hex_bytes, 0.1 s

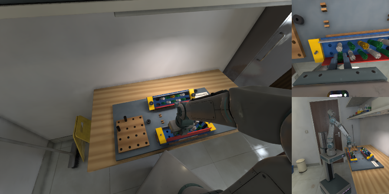R 169 587 233, 0 100 0, 97 0 23, 16. Base. Head 40 50. Camera 670, 0 77 64, 100 0 0

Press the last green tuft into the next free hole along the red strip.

800800800800800800C29800800800800800
